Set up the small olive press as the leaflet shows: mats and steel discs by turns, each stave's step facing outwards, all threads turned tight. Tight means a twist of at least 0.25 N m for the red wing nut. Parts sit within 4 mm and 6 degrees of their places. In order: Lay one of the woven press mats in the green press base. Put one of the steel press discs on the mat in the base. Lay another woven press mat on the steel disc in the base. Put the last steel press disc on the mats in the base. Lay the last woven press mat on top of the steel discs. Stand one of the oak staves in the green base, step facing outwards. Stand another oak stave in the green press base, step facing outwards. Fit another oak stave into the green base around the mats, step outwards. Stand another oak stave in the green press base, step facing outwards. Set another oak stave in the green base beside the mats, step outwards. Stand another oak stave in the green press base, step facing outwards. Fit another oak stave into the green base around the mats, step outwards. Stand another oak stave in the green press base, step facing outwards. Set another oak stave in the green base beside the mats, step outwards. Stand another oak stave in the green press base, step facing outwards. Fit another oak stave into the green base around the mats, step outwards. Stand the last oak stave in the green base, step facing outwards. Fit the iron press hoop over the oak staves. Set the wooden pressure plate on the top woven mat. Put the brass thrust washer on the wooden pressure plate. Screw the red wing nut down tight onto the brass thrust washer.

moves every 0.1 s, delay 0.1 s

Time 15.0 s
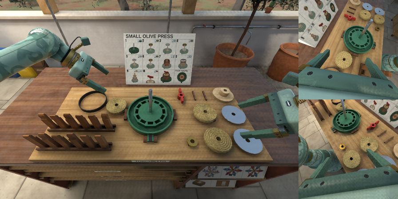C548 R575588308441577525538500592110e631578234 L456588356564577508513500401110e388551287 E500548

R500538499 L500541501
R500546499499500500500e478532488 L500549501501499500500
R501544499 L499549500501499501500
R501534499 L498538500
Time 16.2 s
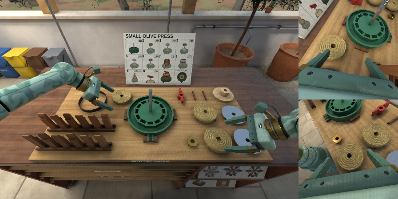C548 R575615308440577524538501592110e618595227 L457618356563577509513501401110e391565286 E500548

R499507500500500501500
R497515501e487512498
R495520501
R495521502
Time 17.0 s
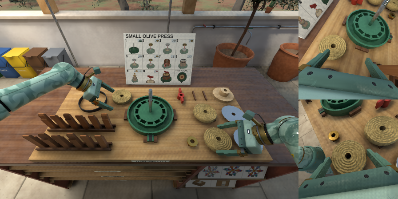C548 R572627309440576524538501592110e611602226 L457618356563577509513501401110e391565286 E500548

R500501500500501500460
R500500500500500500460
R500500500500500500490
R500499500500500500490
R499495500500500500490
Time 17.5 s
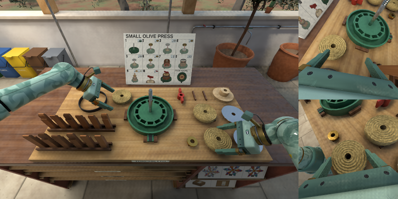C548 R572627309440576524539501592099e610602226 L457618357563577509513501401110e391565286 E500548

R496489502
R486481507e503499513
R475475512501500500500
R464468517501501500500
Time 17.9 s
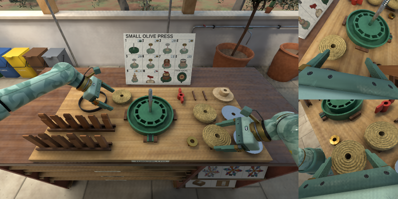C548 R568622311440576524539501592099e611601228 L457618357563577509513501401110e391565286 E500548

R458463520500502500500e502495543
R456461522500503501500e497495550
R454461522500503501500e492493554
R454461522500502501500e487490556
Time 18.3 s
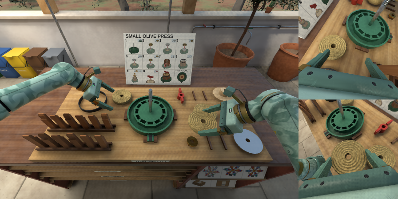C548 R551607320441576526542501591099e612599245 L457618356563577509513501401110e391565286 E500548

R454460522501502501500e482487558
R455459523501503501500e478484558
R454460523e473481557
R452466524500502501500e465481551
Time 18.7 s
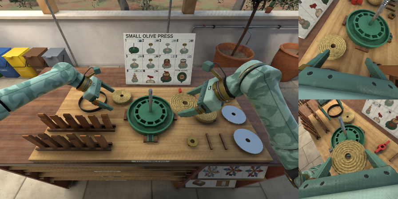C548 R532590329442576529545501589099e605594269 L457618356563577509513501401110e391565286 E500548

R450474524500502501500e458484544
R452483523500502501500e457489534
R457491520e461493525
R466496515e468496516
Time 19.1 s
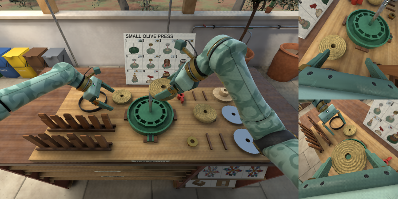C548 R512581339443576529547501588099e590587288 L457618356563577509513501401110e392565286 E500548

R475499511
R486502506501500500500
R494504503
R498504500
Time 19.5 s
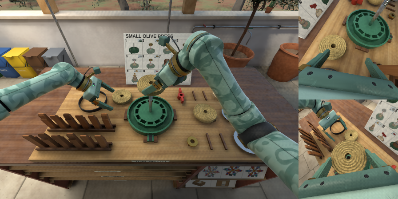C548 R503582343443576530547501588099e579586293 L457618356563577509513501401110e392565286 E500548

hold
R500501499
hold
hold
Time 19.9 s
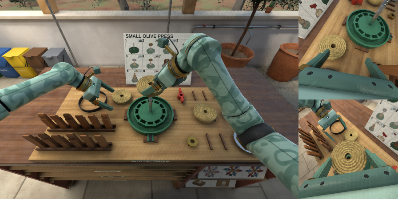C548 R502583343443576530547501588099e579587293 L457618356563577509513501401110e392565286 E500548

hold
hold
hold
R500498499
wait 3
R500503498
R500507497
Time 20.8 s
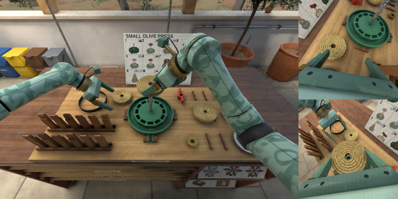C548 R502582343443576530547501588099e579587293 L457618356563577509513501401110e392565286 E500548

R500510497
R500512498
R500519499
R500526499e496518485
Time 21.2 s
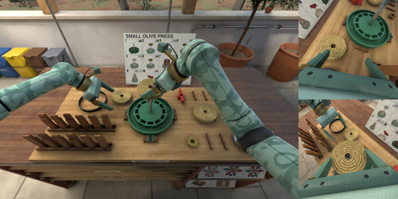C548 R502587342443576530547501588099e579589290 L457618356563577509513501401110e391565286 E500548

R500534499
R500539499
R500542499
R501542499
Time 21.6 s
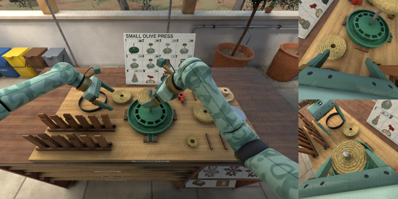C548 R502601342442576530547501588099e578597283 L457618356563577509513501401110e392565286 E500548

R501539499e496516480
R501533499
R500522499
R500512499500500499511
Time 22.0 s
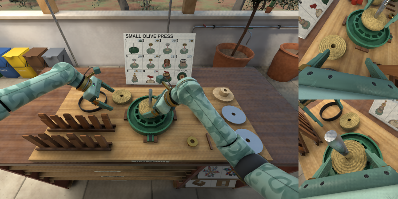C548 R502617342442576530547501588099e577604275 L457618356563577509513501401110e391565286 E500548

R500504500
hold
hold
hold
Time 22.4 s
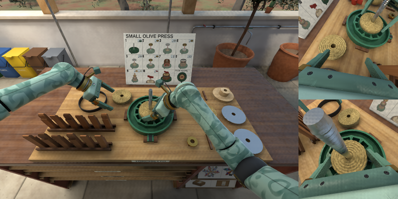C548 R502620342443576530547501588110e576605274 L457618356563577509513501401110e392565286 E500548

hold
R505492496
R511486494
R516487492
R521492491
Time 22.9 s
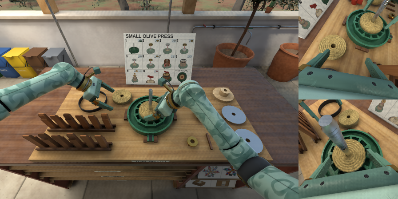C548 R505617341443576530547501588110e579604274 L457618356563577509513501401110e392565286 E500548

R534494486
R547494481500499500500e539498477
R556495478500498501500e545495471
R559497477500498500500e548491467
